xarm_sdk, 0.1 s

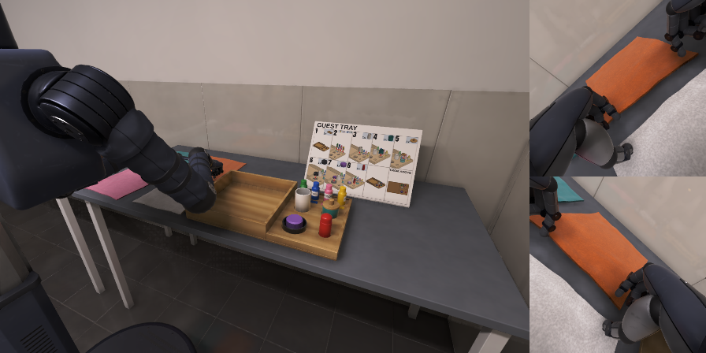R 622 22 23, 18 10 -98, 94 27 20, 24, tips 15 20 125, 15 74 125, 6 44 74, -10 40 66, -22 39 60. L 602 195 22, 19 -7 -98, -97 15 -20, 25, tips 15 -20 124, 15 -75 126, 6 -44 74, -10 -40 66, -21 -39 60. Base. Camera -175 -688 534, 79 43 -43, 47 -88 -2
right.set_servo_cartesian([622.3, 22.5, 23.0, 168.4, -2.5, 106.3])
right.set_gripper_position(215)
right.move_thumb(15.0, 19.8, 124.8)
right.move_index(15.2, 74.3, 125.0)
right.move_middle(6.1, 43.8, 74.4)
right.move_ring(-10.1, 40.4, 66.0)
right.move_little(-21.6, 38.7, 59.5)
left.set_servo_cartesian([602.0, 194.8, 22.0, -168.5, -2.4, -99.1])
left.set_gripper_position(219)
left.move_thumb(15.0, -19.6, 124.3)
left.move_index(15.0, -74.8, 125.7)
left.move_middle(6.3, -43.8, 74.1)
left.move_ring(-9.8, -40.1, 66.0)
left.move_little(-21.4, -39.4, 59.5)
base.move(0.0, 0.0, 0.0)

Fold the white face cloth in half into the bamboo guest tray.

right.set_servo_cartesian([623.9, 22.3, 22.8, 168.3, -2.5, 106.3])
right.set_gripper_position(198)
right.move_thumb(14.3, 20.2, 124.1)
right.move_index(15.1, 76.8, 125.0)
right.move_middle(6.1, 43.7, 74.5)
right.move_ring(-10.4, 40.4, 66.0)
right.move_little(-20.6, 38.6, 59.3)
left.set_servo_cartesian([602.8, 195.2, 21.8, -168.3, -2.3, -99.1])
left.set_gripper_position(197)
left.move_thumb(14.1, -20.4, 124.1)
left.move_index(15.0, -76.6, 125.7)
left.move_middle(6.3, -43.3, 73.9)
left.move_ring(-9.9, -40.4, 65.3)
left.move_little(-21.2, -39.4, 59.6)
